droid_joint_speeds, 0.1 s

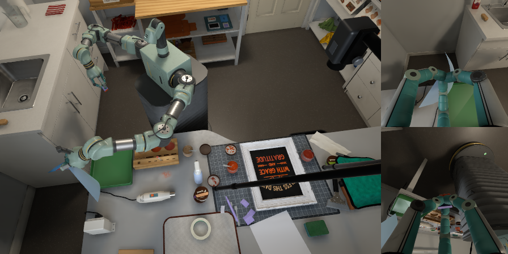R joints 102 70 -87 124 -97 101 48, 369 -262 199, -3 34 -94, -91 38 17, 1, tips 0 -8 146, 7 1 146, -9 7 147. L joints 101 37 -77 59 -95 69 -98, 749 220 365, 63 -52 -57, -33 -85 41, 0, tips 0 7 132, 8 1 132, -4 -6 132. Torso joints 264. Base. Camera 542 931 1280, -30 -44 -84, -76 65 -7

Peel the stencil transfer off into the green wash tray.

[0.00, 0.00, 0.00, 0.00, 0.00, 0.00, -0.01, 1.00, 0.000, 0.000, 0.000, 0.000, 0.000, 0.000, 0.000, 0.000, 0.000, -0.15, 0.16, 0.02, 0.29, -0.03, -0.16, 0.15, 0.97, 0.000, 0.000, 0.000, 0.000, 0.000, 0.000, 0.000, 0.000, 0.000, 0.000, 0.000, 0.000, 0.00]
